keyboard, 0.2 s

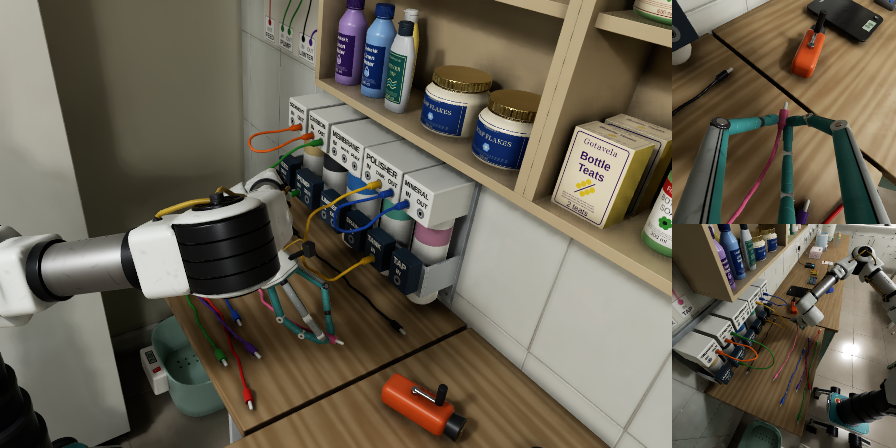R 32 723 724, 59 77 -24, -62 23 -75, 8, tips 0 -15 198, 7 5 197, 0 7 194. Base. Camera 780, 4 54 84, 100 -8 0

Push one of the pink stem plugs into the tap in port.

> d9 r6 w8 i2 q8 l1 z7
